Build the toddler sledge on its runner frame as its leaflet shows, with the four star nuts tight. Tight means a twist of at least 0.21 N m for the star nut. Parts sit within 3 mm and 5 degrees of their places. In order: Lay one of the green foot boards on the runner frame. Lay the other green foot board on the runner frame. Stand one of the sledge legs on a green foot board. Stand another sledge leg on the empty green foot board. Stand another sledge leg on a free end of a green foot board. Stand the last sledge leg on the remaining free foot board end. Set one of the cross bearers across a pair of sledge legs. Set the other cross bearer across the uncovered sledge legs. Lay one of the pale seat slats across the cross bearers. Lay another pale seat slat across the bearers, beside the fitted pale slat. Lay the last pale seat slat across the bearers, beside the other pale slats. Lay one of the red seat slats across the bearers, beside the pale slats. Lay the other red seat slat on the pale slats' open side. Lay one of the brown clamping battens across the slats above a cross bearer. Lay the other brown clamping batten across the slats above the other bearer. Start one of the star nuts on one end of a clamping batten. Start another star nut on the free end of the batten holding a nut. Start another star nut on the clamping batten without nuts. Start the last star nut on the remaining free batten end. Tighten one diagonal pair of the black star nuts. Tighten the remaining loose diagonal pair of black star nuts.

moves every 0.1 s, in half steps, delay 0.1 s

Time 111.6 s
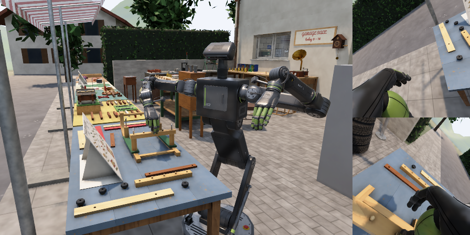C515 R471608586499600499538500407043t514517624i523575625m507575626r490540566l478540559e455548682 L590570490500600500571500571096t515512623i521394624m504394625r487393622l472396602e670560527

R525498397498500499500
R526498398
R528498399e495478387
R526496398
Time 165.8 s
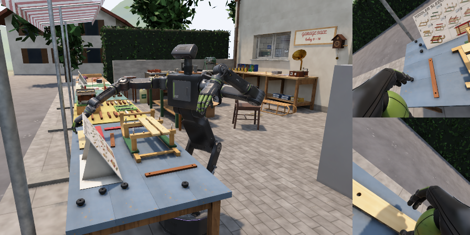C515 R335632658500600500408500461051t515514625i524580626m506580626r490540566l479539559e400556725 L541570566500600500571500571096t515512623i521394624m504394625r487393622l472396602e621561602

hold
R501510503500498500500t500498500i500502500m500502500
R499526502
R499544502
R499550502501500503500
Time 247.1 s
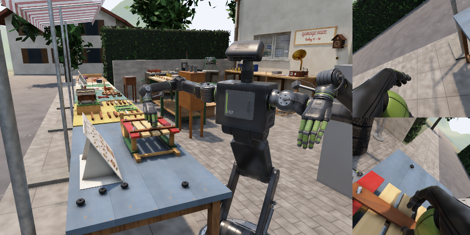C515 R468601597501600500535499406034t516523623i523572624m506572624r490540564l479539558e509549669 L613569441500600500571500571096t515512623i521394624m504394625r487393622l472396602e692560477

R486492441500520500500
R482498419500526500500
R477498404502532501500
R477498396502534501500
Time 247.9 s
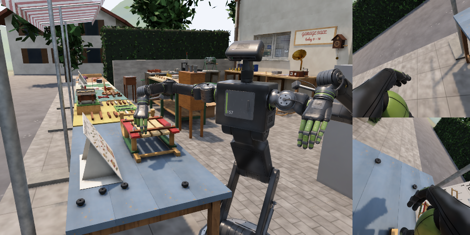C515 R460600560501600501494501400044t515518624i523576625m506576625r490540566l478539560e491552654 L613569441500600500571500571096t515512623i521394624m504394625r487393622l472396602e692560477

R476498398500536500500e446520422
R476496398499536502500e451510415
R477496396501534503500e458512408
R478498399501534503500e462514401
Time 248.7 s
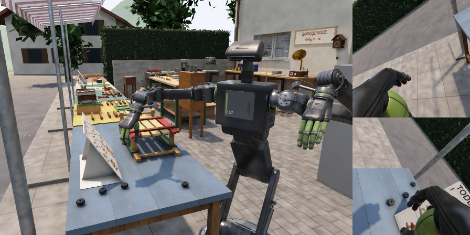C515 R449601516502600500446501416044t515518624i523576625m506576625r490540566l478539560e473559615 L613569441500600500571500571096t515512623i521394624m504394625r487393622l472396602e692561477

R479548415501530503500
R481568430501524503500
R486582448499520502500
R491590470499514502500
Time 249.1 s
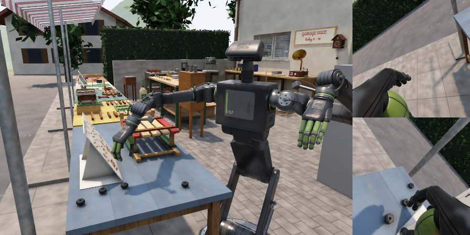C515 R445613498502600501430502428044t515518624i523576625m506576625r490540566l478539560e473563594 L613570441500600500571500571096t515512623i521394624m504394625r487393622l472396602e692561477

R494588487
R497568498
R499544502
R498520503
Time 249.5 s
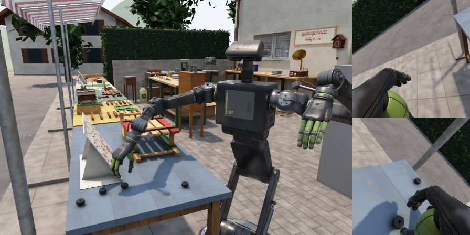C515 R444629495501600500427501431044t515518624i523576625m506576625r490540566l478539560e475571587 L613570441500600500571500571096t515512623i521394624m504394625r487393622l472396602e692561477

hold
R501498503
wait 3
R499498504
R500498507
hold
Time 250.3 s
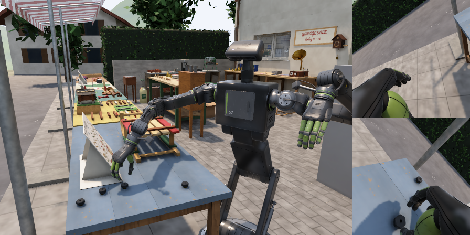C515 R444631495501600500427501431044t515518624i523576625m506576625r490540566l478539560e475572587 L613570441500600500571500571096t515512623i521394624m504394625r487393622l472396602e692561477

hold
hold
R499510502e500498493
R499524502502500501500
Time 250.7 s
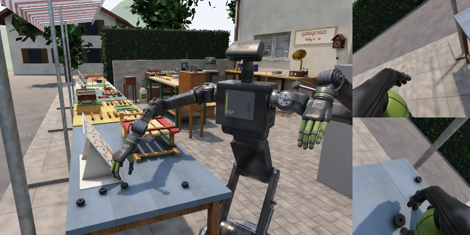C515 R444631495501600500427501431044t515518624i523576625m506576625r490540566l478539560e475572588 L613570441500600500571500571096t515512623i521394624m504394625r487393622l472396602e692561477

R499538502
R499548502
R499542502
R499526502
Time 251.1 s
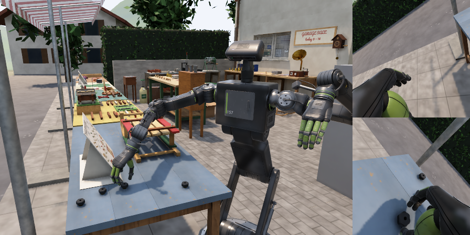C515 R444639495501600501427501431044t515518624i523576625m506576625r490540566l478539560e476575586 L613570441500600500571500571096t515512623i521394624m504394625r487393622l472396602e692561477

R501512503
hold
R501498503500498500500
hold
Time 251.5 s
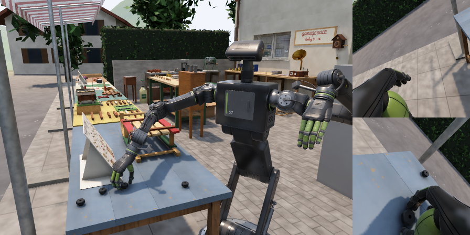C515 R444643495501600501427501431044t515518624i523576625m506576625r490540566l478539560e477577585 L613570441500600500571500571096t515512623i521394624m504394625r487393622l472396602e692561477

R499498502500500500500
Rt500504500i500495500m500495500
hold
Rt500504500i500495500
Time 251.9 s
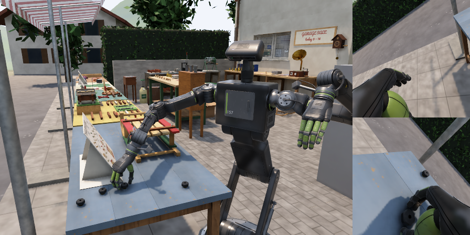C515 R444643495501600501428502431042t515518624i523575625m506575625r490540566l478539560e477577585 L613570441500600500571500571096t515512623i521394624m504394625r487393622l472396602e692561477

Rt500503500i500495500m500496500
Rt500503500i500495500m500496500
Rt500503500i500495500m500496500
Rt500503500i500495500m500496500
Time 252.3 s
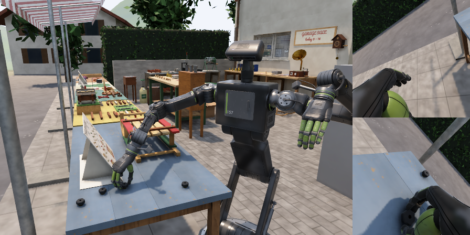C515 R444643495501600501428502431031t515523624i523568625m506569625r490540566l478539560e477577585 L613570441500600500571500571096t515512623i521394624m504394625r487393622l472396602e692561477

Rt500499500i500500499m500496500
Rm500495500
Rt500506499i500496499m500498499l501500499
Rt501520495i499489498m500494497r500500497l501500498
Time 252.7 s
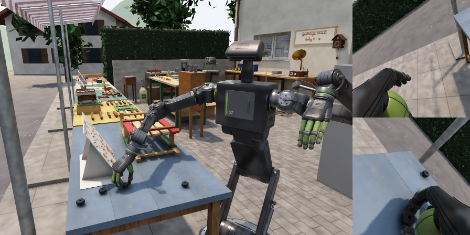C515 R444643495501600501428501431030t515522624i523567625m506565625r490540566l478539560e477577585 L613570441500600500571500571096t515512623i521394624m504394625r487393622l472396602e692561477

Rt502525493i499487497m499492496l501500497
R501496503t502522494r500500497
R501482503m499491497r500500497l501500497
R501464503r500500497
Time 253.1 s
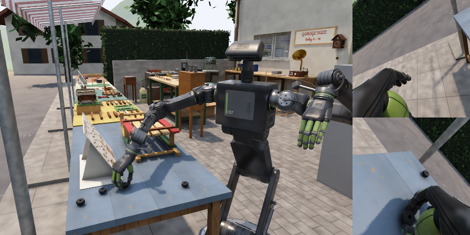C515 R444643495501600501428502431025t515525624i524565625m506565625r490540563l479539557e477577585 L613570441500600500571500571096t515512623i521394624m504394625r487393622l472396602e692561477

R501438503r500500497l500500498
R499416504r500500497l500500498
R501402510e488456511
R501396517m500492497r500501497l500501498e488450518
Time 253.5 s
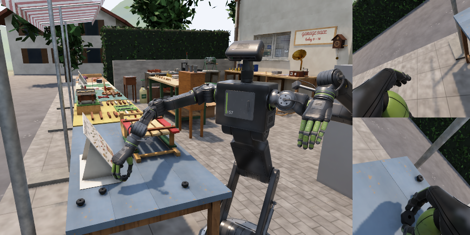C515 R444631495501600501427501431025t515525624i524565625m506565625r490540560l479540554e475572587 L613570441500600500571500571096t515512623i521394624m504394625r487393622l472396602e692561477

R496396528t503523493i498487496m500491496l500501498e488452526
R493402543501502498500t503526492i497486496m500490496
R492412559501504498500t504529491i497484495m500488495r499501499l500501499
R489420572t504530490l500501499
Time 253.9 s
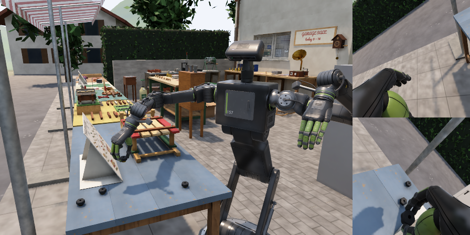C515 R443609501500600502427501432025t515525624i524565625m506565625r490541557l479541552e472562594 L613570441500600500571500571096t515512623i521394624m504394625r487393622l472396602e692561477

R484438586500502500500i498483494r500502499
R482454596500504500500
R482468601
R482480603501504498500
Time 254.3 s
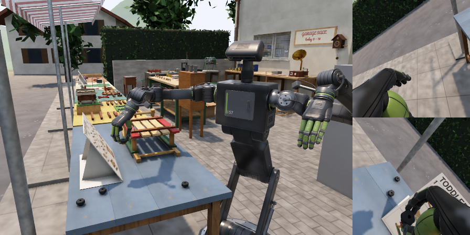C515 R440596518500600501425501434025t515525624i524565625m507564625r490542556l478542551e472557609 L613570441500600500571500571096t515512623i521394624m504394625r487393622l472396602e692561477

R483490606501504498500
R483496606501504498500t503527491i497484495m499490496
R482498608500504500500t503524492i498486495m499491496r499501499
R481498605500504500500t502521494i498487496m500492497
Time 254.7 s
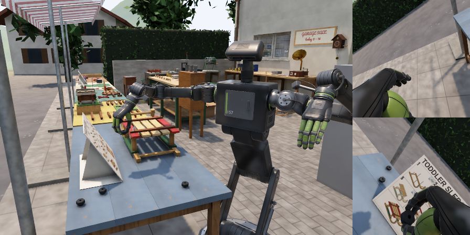C515 R436593541501600502423502436025t515525624i524565625m506565625r490543556l478542551e476556628 L613570441500600500571500571096t515512623i521394624m504394625r487393622l472396602e692561477

R483500606500504500500
R483500606500504500500
R483498606501504498500
R483496606501504498500
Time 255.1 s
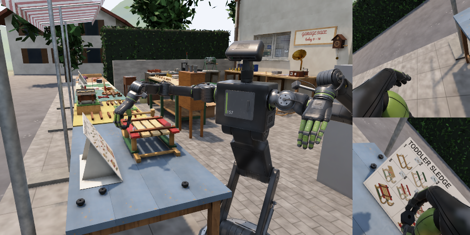C515 R432593563500600501422501438025t515525624i524565625m507565625r490543555l478542551e485554646 L613570441500600500571500571096t515512623i521394624m504394625r487393622l472396602e692561477

R483498606500504500500
R483500606500504500500
R483498606500506500500e542496545
R481498605
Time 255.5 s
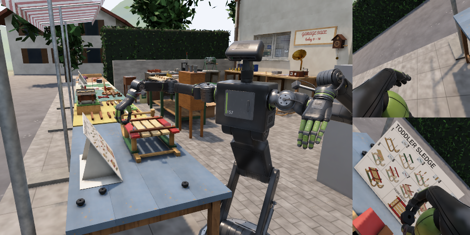C515 R428593586501600502420502440025t515525624i524565625m507565625r490543555l478542551e495551658 L613569441500600500571500571096t515512623i521394624m504394625r487393622l472396602e692561477

R481500605500504500500
R483500606501504498500
R484498604500504500500t503521494m499493497
R482498603500504500500
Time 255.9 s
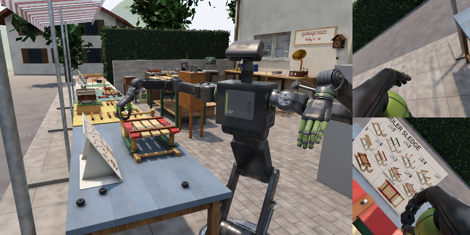C515 R423593609501600502418502443025t515525624i524565625m507565625r490543555l478542551e504551666 L613569441500600500571500571096t515512623i521394624m504394625r487393622l472396602e692561477

R481498605502506501500t503523493i498486495m499492497
R483498602t503524493i498485495m500491497e518508512
R485498596500504500500t503527491i497483494m500490496e512514508
R487500582500504500500e505510503
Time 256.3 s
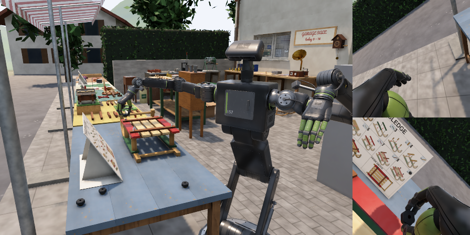C515 R419593632501600502416502446025t515525624i524565625m506565625r490543555l478542551e509551669 L613569441500600500571500571096t515512623i521394624m504394625r487393622l472396602e692561477

R492504557t503529490m499489496e502502501
R496506531
R498504513
Rm500490496
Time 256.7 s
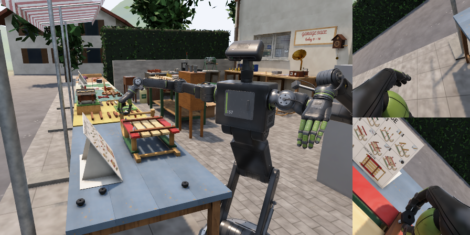C515 R417594645501600502415502447025t515525624i523565625m506564625r490543555l478542551e510552670 L613569441500600500571500571096t515512623i521394624m504394625r487393622l472396602e692561477

hold
hold
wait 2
R502498494
hold
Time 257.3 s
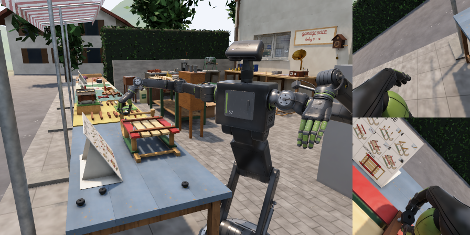C515 R417594646501600502415502447025t515525624i523565625m506564625r490543555l478542551e510553670 L613569441500600500571500571096t515512623i521394624m504394625r487393622l472396602e692561477

R501496496
hold
hold
R500508500497500501500
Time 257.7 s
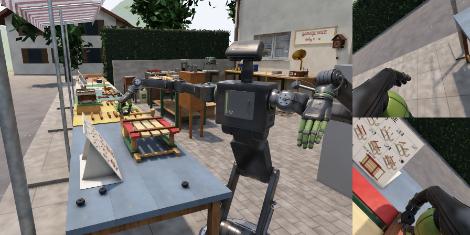C515 R417594645501600502415502447025t515525624i523565625m506564625r490543555l478542551e509552670 L613569441500600500571500571096t515512623i521394624m504394625r487393622l472396602e692561477

R499518502494500501500
R498518503
R499516502
R498514499
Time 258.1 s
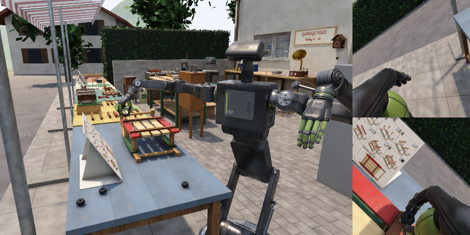C515 R417597645500600499415500447025t515525624i523565625m506564625r490543555l478542551e510553670 L613569441500600500571500571096t515512623i521394624m504394625r487393622l472396602e692561477

R499510497
R501504498t502528491i498482494
hold
hold
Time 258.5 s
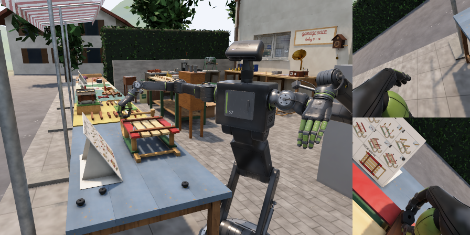C515 R416600645500600499415500447025t515525624i523565625m506564625r490543555l478542551e509554670 L613569441500600500571500571096t515512623i521394624m504394625r487393622l472396602e692561477

hold
R500504500498500499500
R502510501499506497500
R503508499499528497500
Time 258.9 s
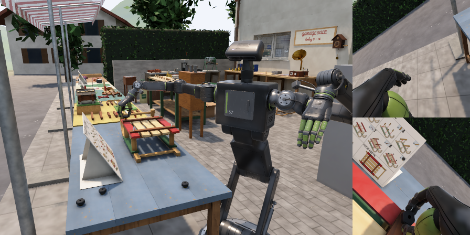C515 R416600645501600499415500447025t515525624i523565625m506564625r490543555l478542551e509554670 L613569441500600500571500571096t515512623i521394624m504394625r487393622l472396602e692561477

R502502501500552500500
R502502501500568500500t503530490
R502502501500576500500e509470504
R502502501499580497500e495486497
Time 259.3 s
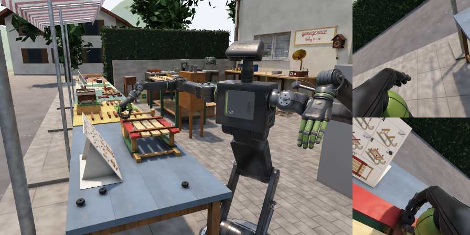C515 R417601645501600498403500478025t514525624i523565625m506564625r490543555l478542551e512549671 L613569441500600500571500571096t515512623i521394624m504394625r487393622l472396602e692561477

R502502501499584497500
R503502499501588498500
R503500499501592498500e460502474
R503500499501594498500
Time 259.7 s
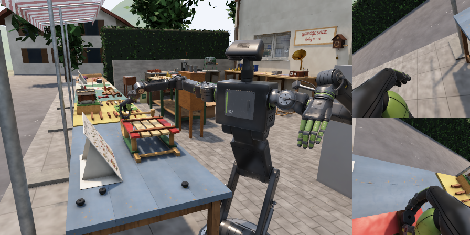C515 R417601645500600497407501538025t514525624i523565625m506565625r490543555l478542551e510546669 L613569441500600500571500571096t515512623i521394624m504394625r487393622l472396602e692561477

R503500499501596498500
R503500499501596498500
R503500499501596498500t505529490i498481493m499489496
R503500499501578498500
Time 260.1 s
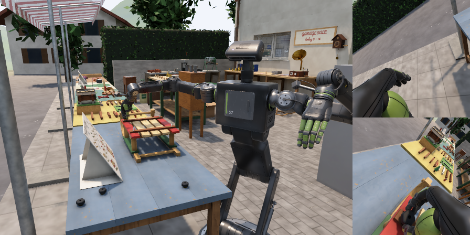C515 R417601646498600498453501588025t513525624i523565625m506565625r490543555l478542551e498549661 L613569441500600500571500571096t515512623i521394624m504394625r487393622l472396602e692560477

R501500498501540498500
hold
R503500499500502500500t507530490
hold
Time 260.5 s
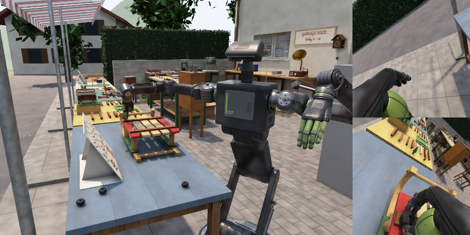C515 R417601646498600499487500599024t513525624i525564625m505565625r490543555l478542551e491552654 L613569441500600500571500571096t515512623i521394624m504394625r487393622l472396602e692561477

Rt506523493i497485494m500492497
Rt503513497i498492498m500496499
Rt500501500i500499500m500499500
Rt499498500i500502500m500502500
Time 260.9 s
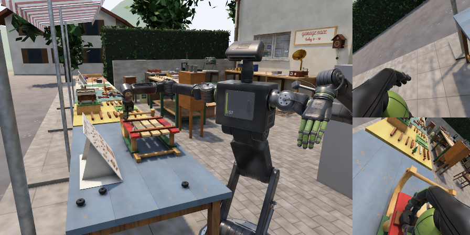C515 R417601646498600500488500599025t514525624i525565625m505564625r490543555l478542551e491552654 L613569441500600500571500571096t515512623i521394624m504394625r487393622l472396602e692561477

Rt499497500i500503500m500504500
Rt500493500i500509500m500509500r500499502l500499501
Rt501492500i499511500m500511500r500498504l500499504
Rt501495500i499508500m501507500r501497505l500499503
